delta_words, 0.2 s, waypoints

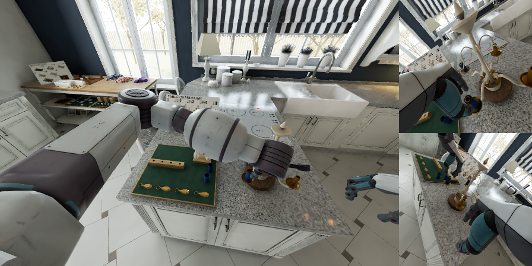R 549 458 185, 1 100 0, -50 0 87, 56, tips 22 19 154, 30 97 155, 6 95 155. L 228 494 351, 3 100 3, -6 3 -100, 40, tips 22 -28 153, 30 -89 155, 6 -88 155. Base. Head 13 40. Camera 697, 0 64 77, 100 0 0

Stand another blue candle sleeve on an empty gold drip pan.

R left 60 down 5 away 17 ccw 5 close 12t500507500i500495500m500496500 L left 27 up 7 away 5 tipaway 0 open 1t500500500i500500500m500500500 B500500500 E499500
